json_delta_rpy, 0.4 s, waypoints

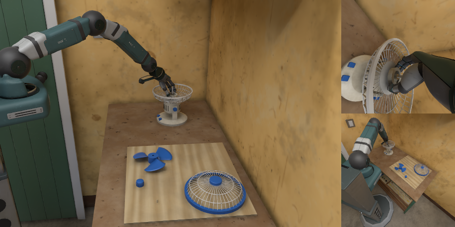R 792 137 149, 32 -34 -89, 73 68 1, 50, tips 15 14 124, 24 79 125, 7 79 125. Base. Camera -33 -1189 777, 47 77 -43, 85 -52 1

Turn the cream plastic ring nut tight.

{"arm": {"position": {"x": 2.0, "y": -1.6, "z": 0.2}, "rotation": {"roll": 12.1, "pitch": 10.9, "yaw": -17.2}, "grip": 0.33, "thumb": {"thumb_x": 1.0, "thumb_y": 9.2, "thumb_z": -1.0}, "index": {"index_x": 0.0, "index_y": -3.2, "index_z": 0.0}, "middle": {"middle_x": 0.0, "middle_y": -3.5, "middle_z": -0.9}}, "base": {"forward": -0.1, "left": 0.0, "turn_left": 0.0}}
